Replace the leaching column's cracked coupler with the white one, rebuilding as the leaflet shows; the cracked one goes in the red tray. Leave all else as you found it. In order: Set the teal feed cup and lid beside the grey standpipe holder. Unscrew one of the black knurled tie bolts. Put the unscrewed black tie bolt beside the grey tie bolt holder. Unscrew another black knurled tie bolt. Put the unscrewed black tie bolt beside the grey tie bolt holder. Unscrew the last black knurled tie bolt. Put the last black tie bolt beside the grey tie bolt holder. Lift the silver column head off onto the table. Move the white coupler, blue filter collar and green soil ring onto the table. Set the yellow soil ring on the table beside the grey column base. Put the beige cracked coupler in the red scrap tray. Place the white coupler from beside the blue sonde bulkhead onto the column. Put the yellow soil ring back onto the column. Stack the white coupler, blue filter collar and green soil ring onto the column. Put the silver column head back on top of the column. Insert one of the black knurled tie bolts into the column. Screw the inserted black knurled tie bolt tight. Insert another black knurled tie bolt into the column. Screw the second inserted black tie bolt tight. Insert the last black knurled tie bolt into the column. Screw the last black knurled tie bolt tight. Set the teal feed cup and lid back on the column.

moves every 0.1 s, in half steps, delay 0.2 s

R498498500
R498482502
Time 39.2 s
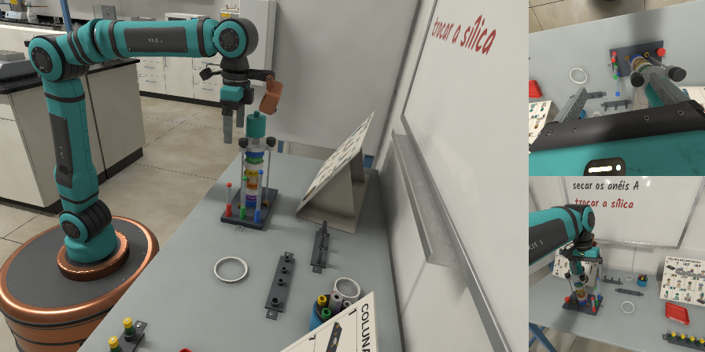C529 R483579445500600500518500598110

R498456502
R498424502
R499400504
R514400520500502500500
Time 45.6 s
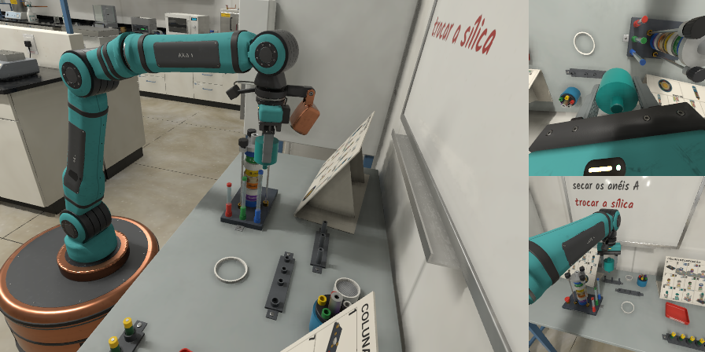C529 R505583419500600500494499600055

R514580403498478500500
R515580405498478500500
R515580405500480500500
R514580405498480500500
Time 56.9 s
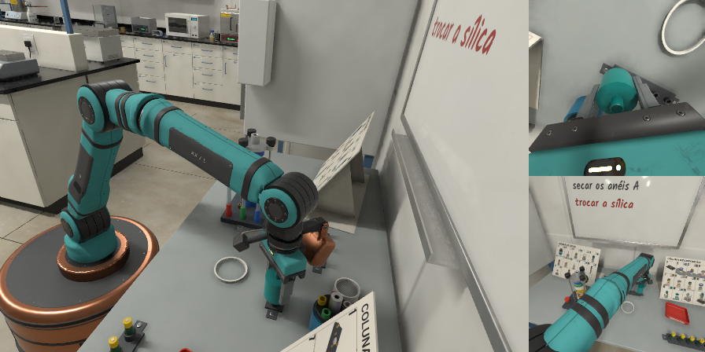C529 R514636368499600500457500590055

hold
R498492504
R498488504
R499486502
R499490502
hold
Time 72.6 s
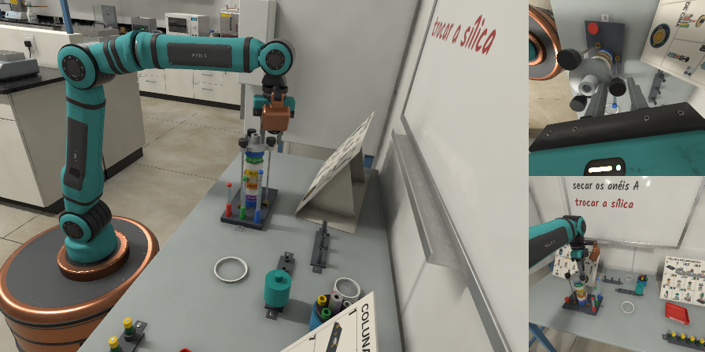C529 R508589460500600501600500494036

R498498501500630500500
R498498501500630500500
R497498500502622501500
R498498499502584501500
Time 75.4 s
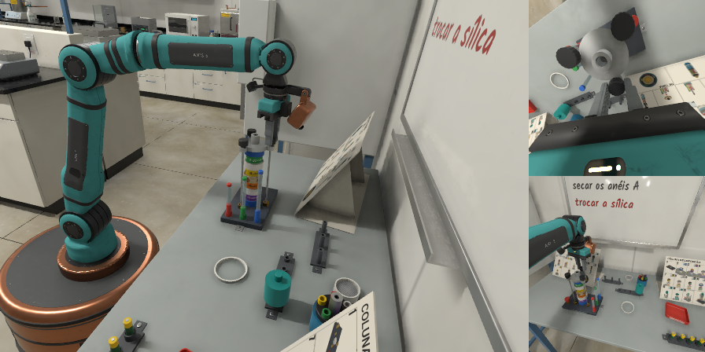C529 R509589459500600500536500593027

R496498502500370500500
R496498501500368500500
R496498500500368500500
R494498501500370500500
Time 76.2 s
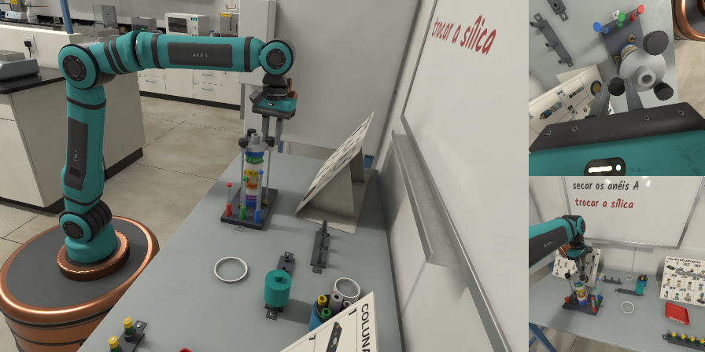C529 R509589460500600500405500531027

R496498500500370500500
R496498499500370500500
R497498501500376500500
R497498500500414500500
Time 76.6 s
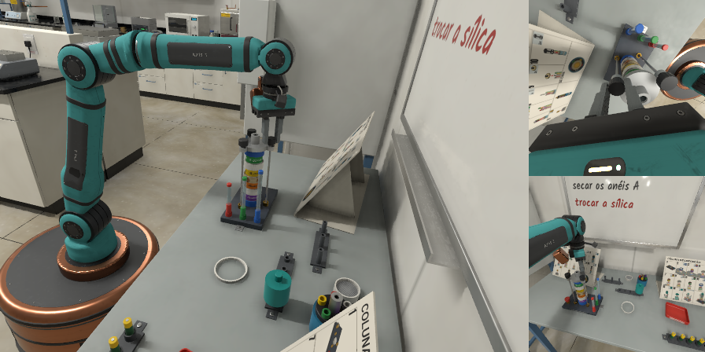C529 R509589460500600500412500453027

R497498500500456500500
hold
hold
hold
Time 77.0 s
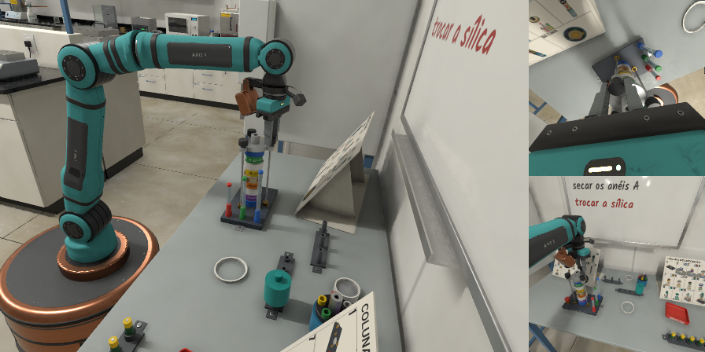C529 R509589459500600500451500413027

R498498501500502500510
R498498501500510500500
R498498501500548500500
R497498499500588500500
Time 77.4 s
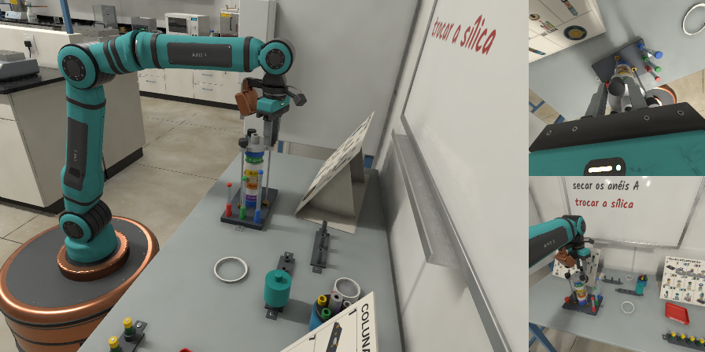C529 R509589459500600500452500412037

R497498499500618500500
R497498500500628500500
R497498500500630500500
R497496501500630500500
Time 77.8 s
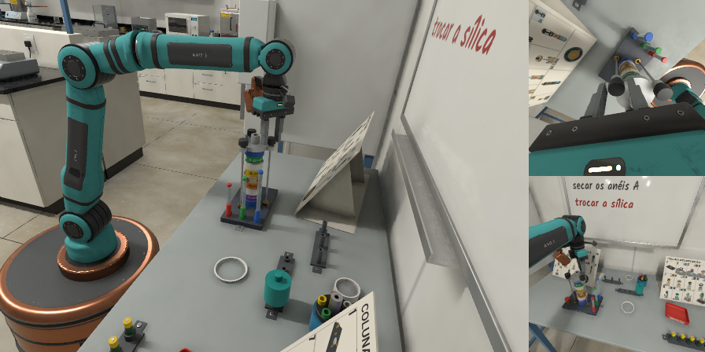C529 R509589459500600500414500449037

R498496502500630500500
R498496502500628500500
R498498500500628498500
R498498501499628498500
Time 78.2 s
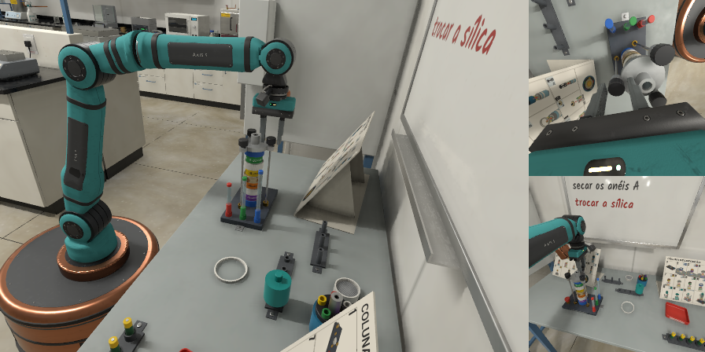C529 R508589460500600500404500528037

R497498499502630499500
R497498500501630499500
R497498501500630500500
R497498501500628500500
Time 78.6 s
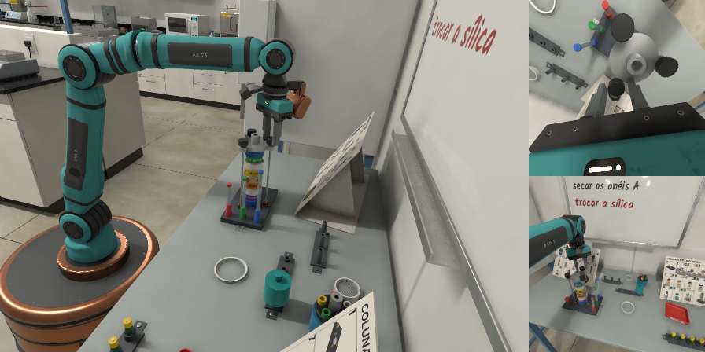C529 R509589460500600500454500589037

R498498502500628500500
R498498500500630500500
R498496500498630500500
R498496501498630501500
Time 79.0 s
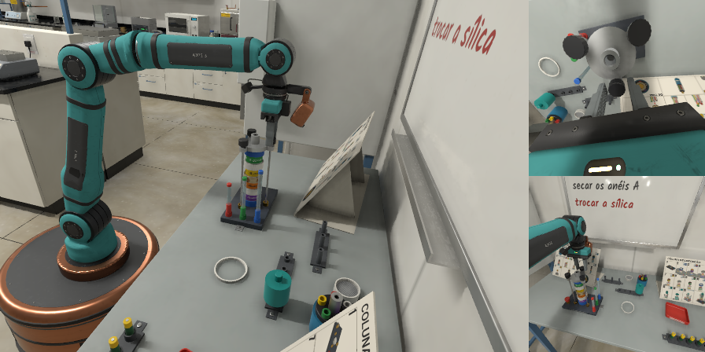C529 R508589460500600501532499595037

R498498501500628500500
R497498500500628500500
R498498499500628500500
R498496499500630500500
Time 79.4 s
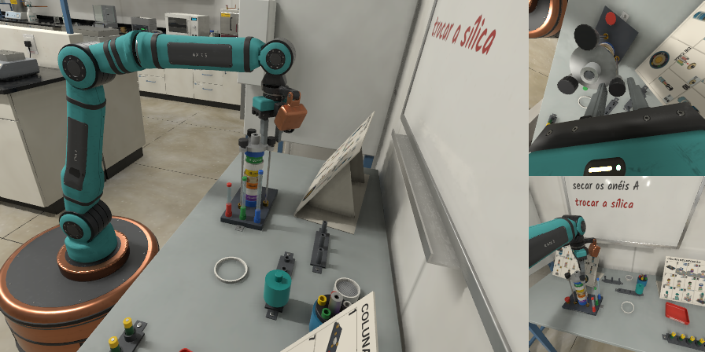C529 R508589460500600500591500543037

R498498502500630500500
R498498502500630500500
R498498501500628500500
R500498500500628500500
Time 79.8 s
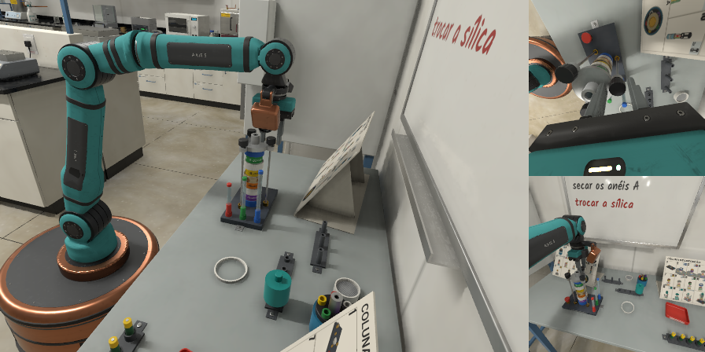C529 R508589459500600500593500464037

R497498500500630500500
R499496502502622501500
R497496501502584501500
R498498499500542500500
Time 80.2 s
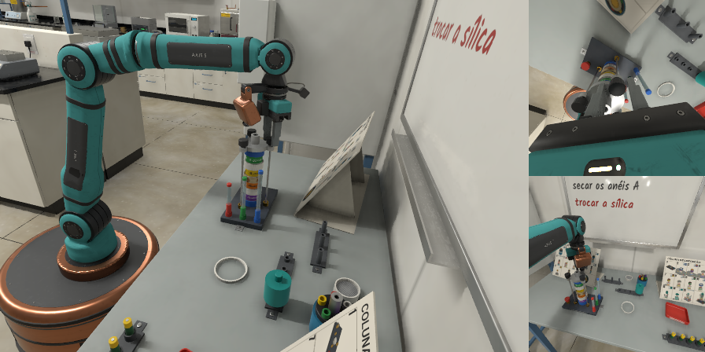C529 R508589459501600500538500408037

R498498500
hold
hold
R498498500500498500482
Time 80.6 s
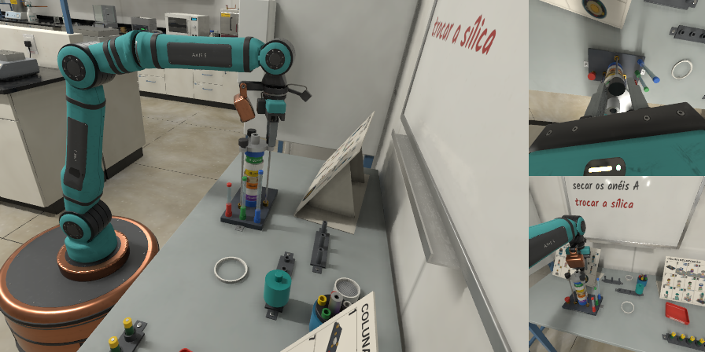C529 R508589459500600500511500401037

R498498500500490500500
R498498500500452500500
R498498502500410500500
R498498502500382500500
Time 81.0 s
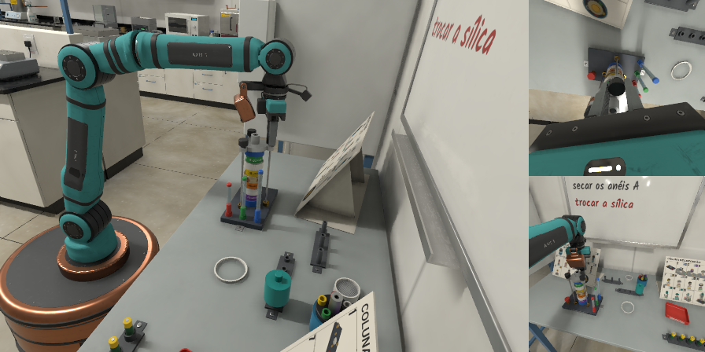C529 R509589459500600500515500401027

R497498501500372500500
R497498501500370500500
R497498503500370500500
R497498502500370500500
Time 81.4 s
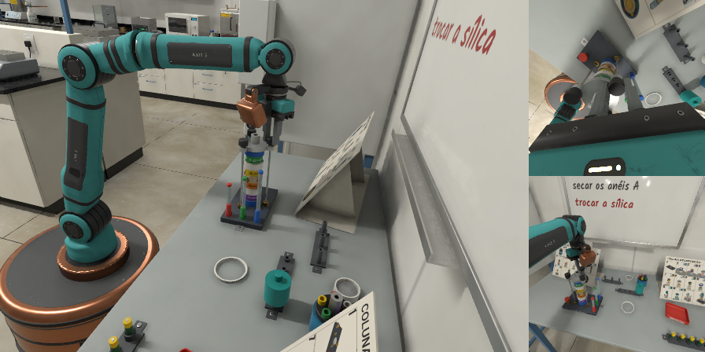C529 R509589459500600500576500435027

R496498502500370500500
R496498503500370500500
R496498502500372500500
R496498501500372500500
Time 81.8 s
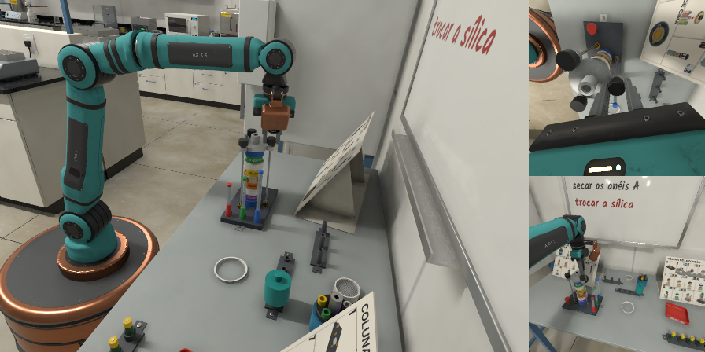C529 R509589459500600500599500511027

R497498503500370500500
R496498502500370500500
R496498501500370500500
R497498502500370500500
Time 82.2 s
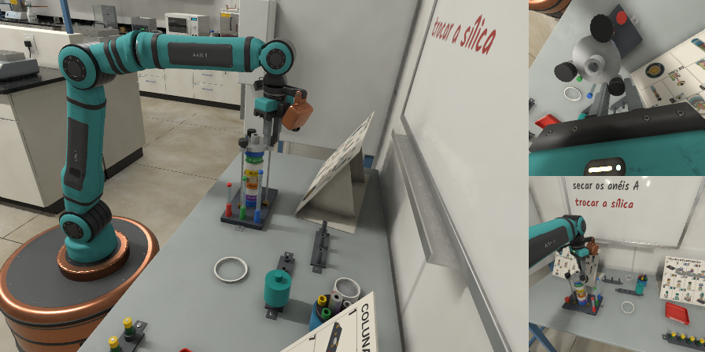C529 R509589459500600500561500579027

R496498501500370500500
R496498501500370500500
R496498502500372500500
R496498501500372500500
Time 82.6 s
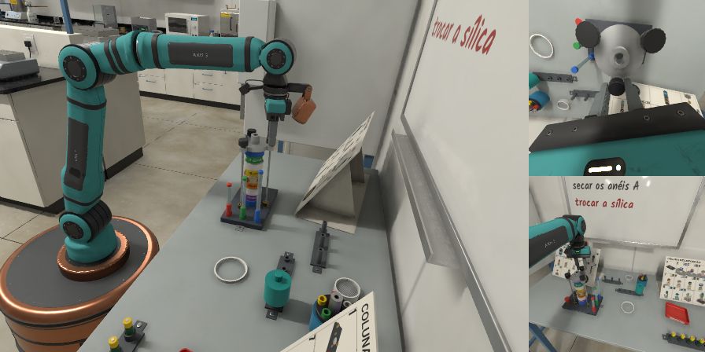C529 R509589459500600500485500599027

R496498500500370500500
R496498502500370500500
R496498501500370500500
R496498500500372500500
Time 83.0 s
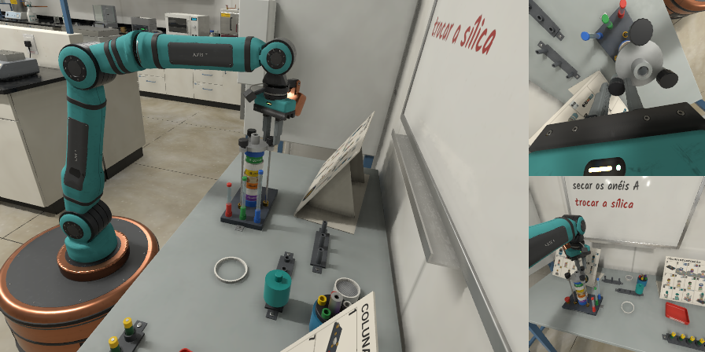C529 R509589460500600500418500557027

R496498501500370500500
R496498500500370500500
R496498500500370500500
R496498501500372500500
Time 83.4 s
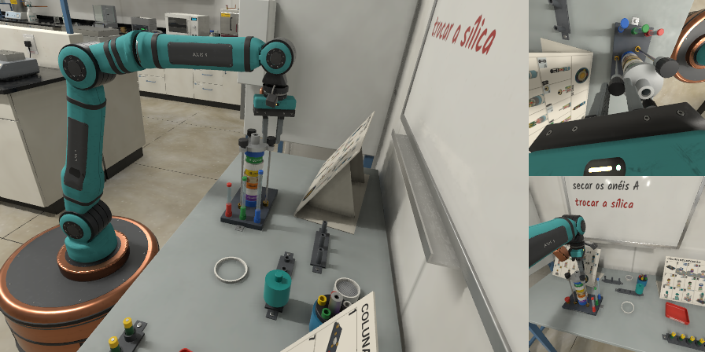C529 R509588460500600500402500480027

R497498501500378500500
R497498500500416500500
R497498500500458500500
hold
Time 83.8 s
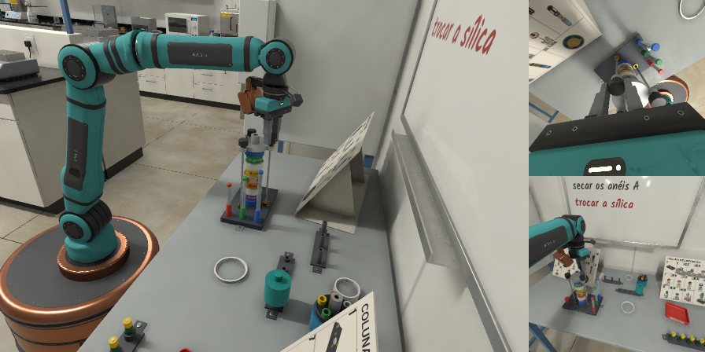C529 R509588459500600500444500417027

hold
hold
R498498501500500500510
R498498501500510500500
R498498501500546500500
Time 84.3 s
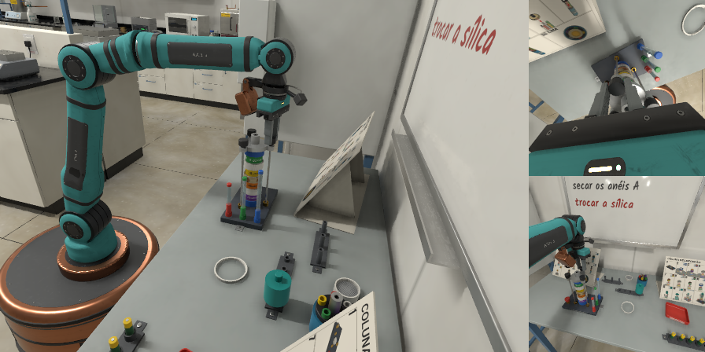C529 R509588459500600500453500412027

R498498501500588500500
R497498499500618500500
R497498500501628499500
R497496500501630498500
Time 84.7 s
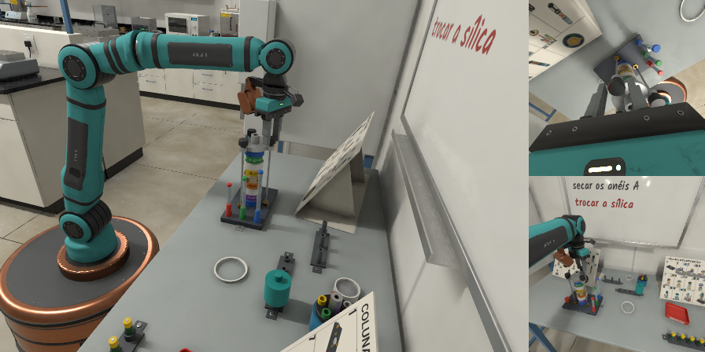C529 R509589460500600500433500426037

R497496501500630500500
R498498501500630500500
R498498500500630500500
R498498500500628498500
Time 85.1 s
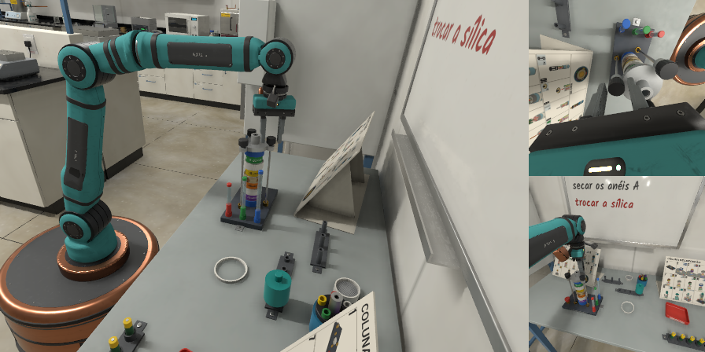C529 R509588459500600500400500497037

R498496501500628500500
R498498501500628500500
R497498500500630500500
R497498501500630500500
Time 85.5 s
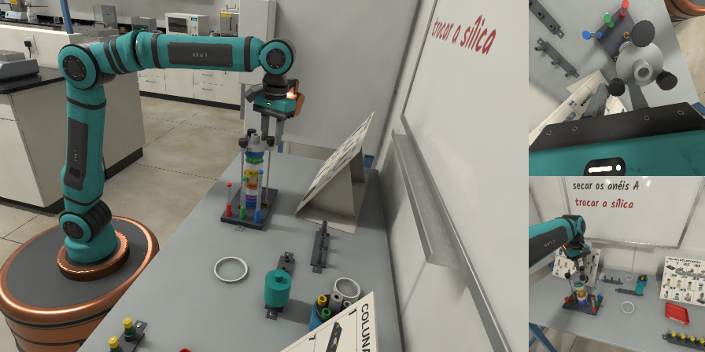C529 R509588459500600500429500570037

R496496500501630498500
R498498502500630498500
R498498500498628500500
R498498500498628500500
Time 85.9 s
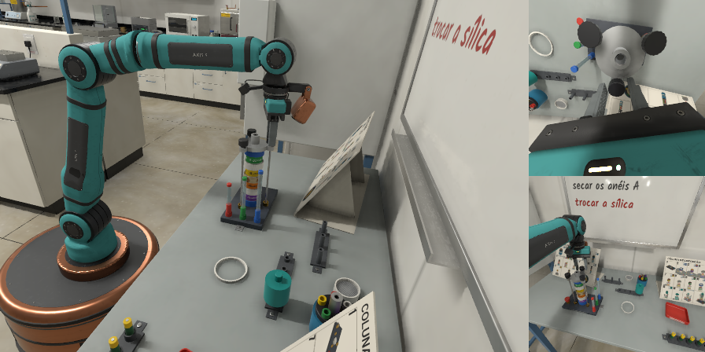C529 R509589460500600501502499600037

R498498501500628500500
R498496501500630500500
R497496500500630500500
R500498500500630500500
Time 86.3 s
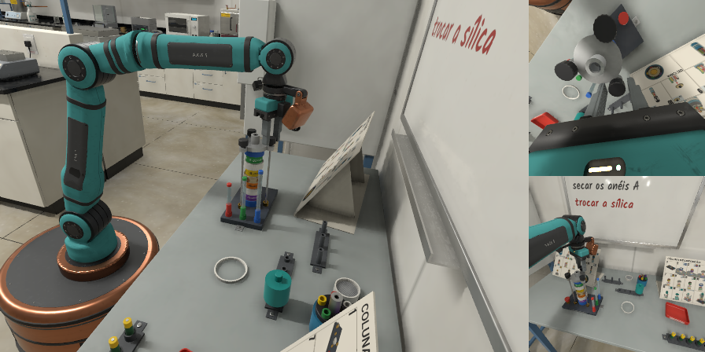C529 R509589460500600500573500568037

R497498501500628500500
R498498502500628500500
R498498500500628500500
R498498501500630500500
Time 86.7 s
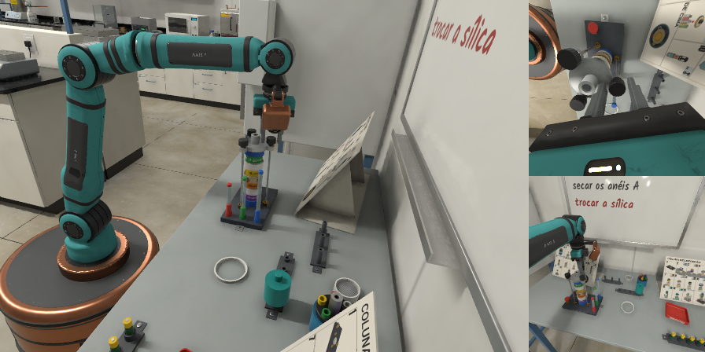C529 R509589459500600500600500494037

R497498499501630502500
R497496500501630502500
R500498500500622500500
R499498502500584500500
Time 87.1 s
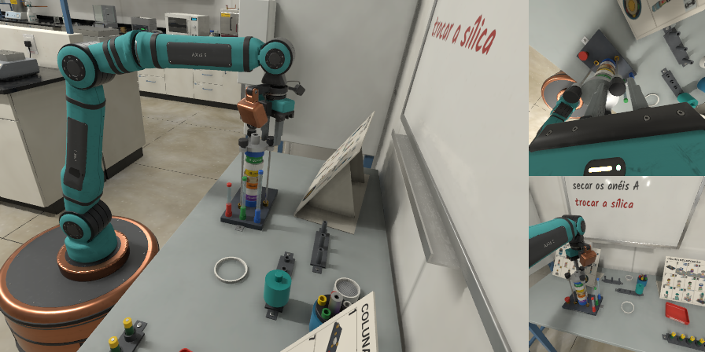C529 R508589460500600500565500424037

R497498501500542500500
hold
hold
hold
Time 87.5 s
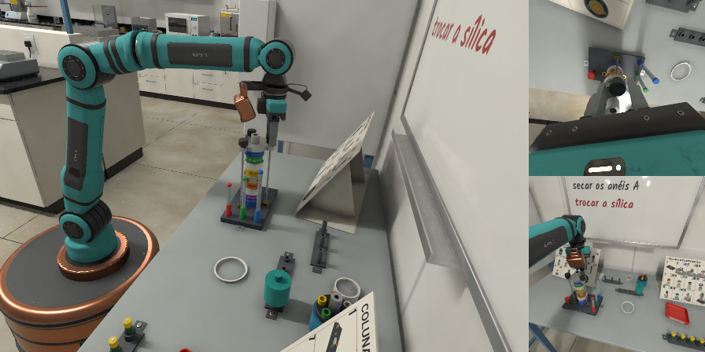C529 R509589460500600500513500401037

R498498500500498500482
R498498500500490500500
R498496500500452500500
R498496502500410500500
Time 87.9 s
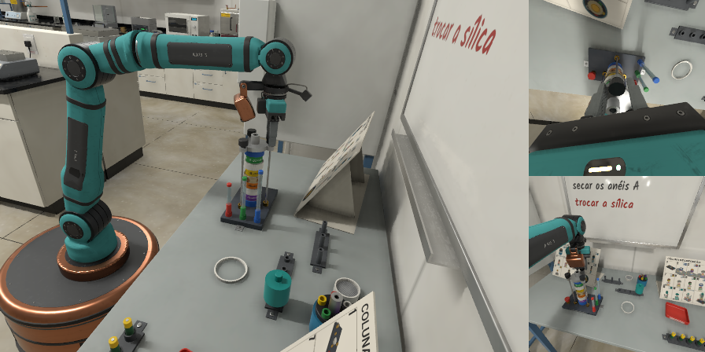C529 R509589459500600500513500401027

R498496502500382500500
R497496501500372500500
R497496501500370500490
R497496503500370500500
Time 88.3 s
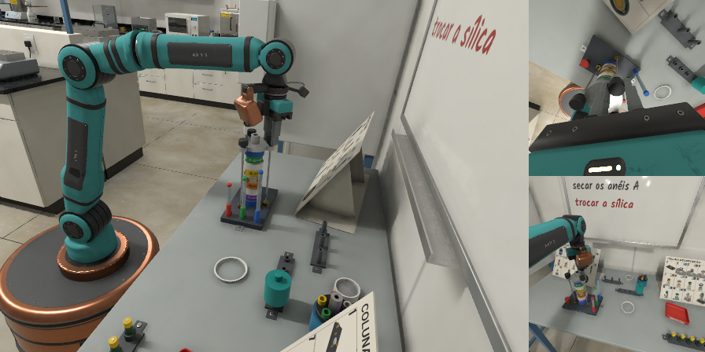C529 R509589459500600500562500422026

R497496502500372500500
R496496502500372500500
R496496503500370500500
R496496502500370500500
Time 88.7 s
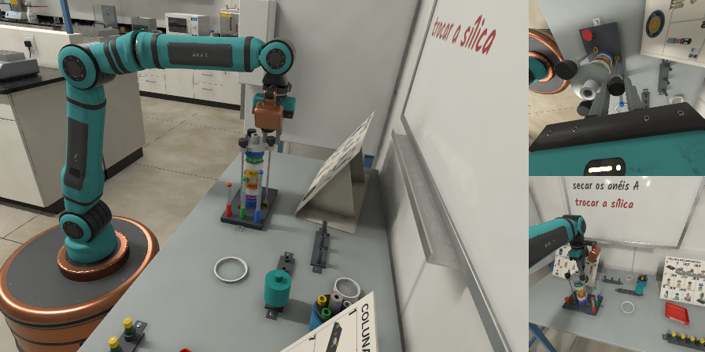C529 R509589459500600500600500490026

R495496503500370500500
R497496503500372500500
R496496502500370500500
R496496501500370500500
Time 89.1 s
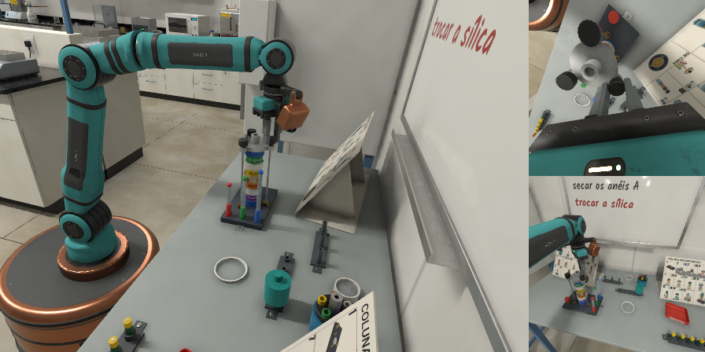C529 R509588459500600500576500566026

R497496502500370500500
R494496502500372500500
R496496501500372500500
R496496502500370500500
